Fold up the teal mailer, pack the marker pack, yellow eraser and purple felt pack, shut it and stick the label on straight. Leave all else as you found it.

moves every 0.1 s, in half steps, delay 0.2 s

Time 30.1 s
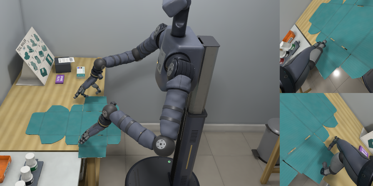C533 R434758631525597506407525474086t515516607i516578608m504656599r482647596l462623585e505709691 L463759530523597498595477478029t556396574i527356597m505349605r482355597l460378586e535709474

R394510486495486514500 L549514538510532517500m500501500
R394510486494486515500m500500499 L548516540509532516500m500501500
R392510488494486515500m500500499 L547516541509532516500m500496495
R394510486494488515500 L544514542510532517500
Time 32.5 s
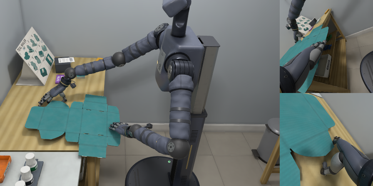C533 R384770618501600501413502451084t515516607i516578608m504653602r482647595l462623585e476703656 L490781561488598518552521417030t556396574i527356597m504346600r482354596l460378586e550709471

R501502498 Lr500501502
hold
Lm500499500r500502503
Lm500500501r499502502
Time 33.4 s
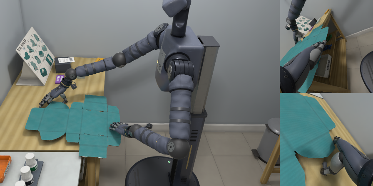C533 R385770616502600501413502452084t515516607i516578608m504653602r482647595l462623585e477704656 L490781561488598518552521417030t556396574i527356597m504345600r483354596l461378587e550709471

R503490492500494500500 Lm500502502
R501490491 L500498500m500502502
R501494496 L503484502501498498500
L506466506501496498500
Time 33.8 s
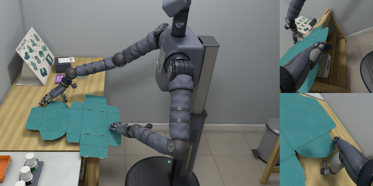C533 R386768615502600501414502449084t515516607i516578608m504653602r482647595l462623585e477704656 L490781561488598518552521417030t556396574i527356597m504347602r483356598l461378587e550709471

L499456512498492499500m500499499r500499499
L487458520498490499500
L454474532500482500500
L422490544500476500500
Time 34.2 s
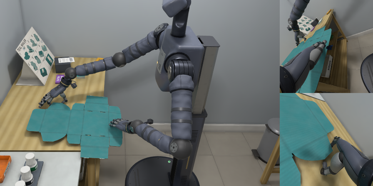C533 R386768614502600501414502449084t515516607i516578608m504653602r482647595l462623585e477703656 L490774563488598517555521419029t556396574i527356597m504347602r482357599l461378587e552709471

L406496553500474500500r500499499
L404498553499474502500
L417502545499476502500
L438510535500480500500
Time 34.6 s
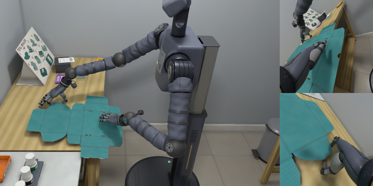C533 R386768615502600501414502449084t515516607i516578608m504653602r482647595l462623585e477704656 L474771572486598515568521430030t556396574i527356597m504347602r482355598l461378587e549720484

L465526520
L487538505501496503500
L498542499
R501496498 L503540499
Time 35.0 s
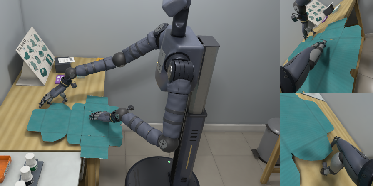C533 R386768615502600501414502449084t515516607i516578608m504653602r482647595l462623585e477703656 L462775578485598513576520438030t556396574i527356597m504347602r482355597l461378587e544728499

R504478501 L503526499
R511458502 L503520499r501502502
R521432502499500502500e513498552 Lr501503504
R532412502499504502500
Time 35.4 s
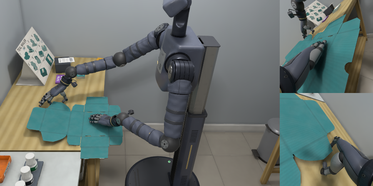C533 R387765615502600501414502449084t515516607i516578608m504653602r482647595l462623585e477703657 L462780578481597515576524439033t556396574i527354594m504343597r482353594l461378587e546729501

R549406502498508503500 Li500503504m500504506r501504505
R561408503497510505500 Lm500505506
R574416504497514505500 Lm500506508r501505506
R584426504497516505500 Lm500508509
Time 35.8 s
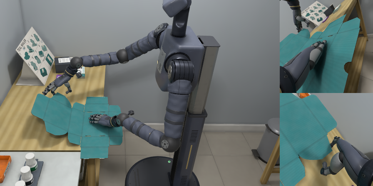C533 R395747615499600500412499453085t515516607i516579608m504653602r482647595l462623585e482704669 L462780578480597516575525439033t556396574i527354594m504342597r482353595l461378587e546729501

R594440503496516507500 Lm500508509r501505506
R601452503496516507500 Li500503504m500509509
R608466505497514508500 L504514498
R611480507497512508500 Li500503503m500509510r501505505
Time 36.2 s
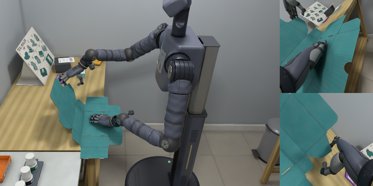C533 R414732616493600498407493464085t515516607i516579608m504653602r482647595l462623585e491706682 L462780578480597516575526439032t556396574i527355595m504344599r482354596l461378587e546729501

R613498508498508506500 Li500505505m500507509
R611512507498504506500 Li500505504m500508509r501505505
R605526508498502506500e578502545 Lm500509510r501505506
R596534507498500506500 Li500505504
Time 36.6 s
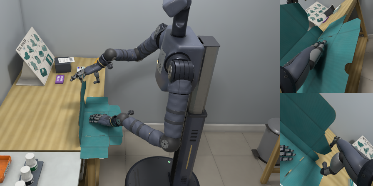C533 R438728618487599497405486472085t515516607i516579608m504653602r482647595l462623585e505709691 L461780579480597516575526439031t556396574i527356596m504344599r482355597l461378587e546729501

R575534507498500503500 Li500505505m500510510
R551528503499498502500 Lm500510511r502505505
R525516502 Li500505505
R507506500500500500500 Li501504504m500510511
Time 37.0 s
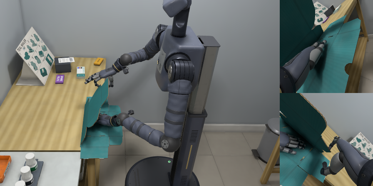C533 R456735620482598495405482473085t515516607i516579608m504653602r482647595l462623585e522709700 L461779579479597516575526439030t556396574i527357596m504345600r482355598l461378586e546729501

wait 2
Lm499510510
Li500503504l499499498
hold
Lm499511510l499498497
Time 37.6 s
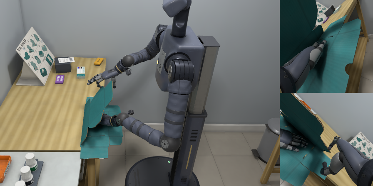C533 R458736620482598495406481473085t515516607i516579608m504653602r482647595l462623585e525709701 L461779579479597516575526439029t556396574i527358597m504346601r482356598l461378586e546729501

Li500504505m499511511l500498497
Lr502503504
R497502501 Li500503504
hold
R497502501 Li500503503m500511511r501503503
Li500503503m500512512
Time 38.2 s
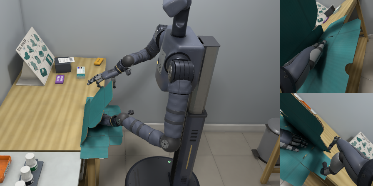C533 R458736620482598495406481473085t515516607i516578608m504653602r482647595l462623585e525709701 L461779579479597516575526439030t556396574i527357597m504346601r482355598l461379587e546729501

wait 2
R481492497501500498500
R459480496501500496500 Li500502503
R431470495502500494500 Lm500513513
R412468491502500494500 Lr502503503
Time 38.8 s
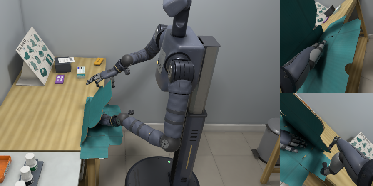C533 R456735620483598495405482473084t515516607i516578608m504653602r482647595l462623585e524709700 L461779579479597516575526439030t556396574i527357597m504346601r482355598l461379587e546729501

R399472489502498494500 Li500502502
R393482490503498492500
R389492493503494492500 Li500501501
R392500502502490494500 Lm500514513
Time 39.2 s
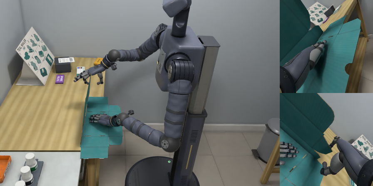C533 R437729618488599497405487472084t515516607i516578608m504653602r482647595l462623585e509710693 L461779579479597516575526439030t556396574i527357597m504346601r483356598l461379587e546729501

R412490534501492496500 Li500502502
R442480565500496500500 L507514497i500502501
R499492559497500508500e533480551 L507500497m499514514
R555514530494502515500 L505482496i500502502r501502503
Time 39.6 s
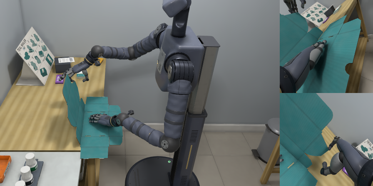C533 R417727622493600498406493467084t515516607i516578608m504653602r482647595l462623585e495706687 L461779579479596516575526439030t556396574i527357597m505346601r483356598l461379587e546729501

R590528498494502520500 L504468493494504491500i500500501
R602536477494502520500 L502462487496508495500i500499499m500511510r499498498
R602540467494502520500 L494474474498520496500m500504503
R598542462495502518500 L484490463499530497500i500499499m500492493r499498497
